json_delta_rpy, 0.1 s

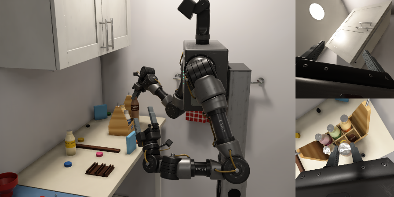R 442 -570 226, 44 -25 -86, -48 -87 0, 32. L 304 238 379, 26 -59 76, 56 -55 -62, 110. Base. Camera 169 1517 824, 9 -96 -28, -100 -9 -1

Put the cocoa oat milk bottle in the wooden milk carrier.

{"right": {"position": {"x": 8.0, "y": -13.0, "z": -0.1}, "rotation": {"roll": 0.2, "pitch": 0.1, "yaw": -1.3}, "grip": 0.00}}
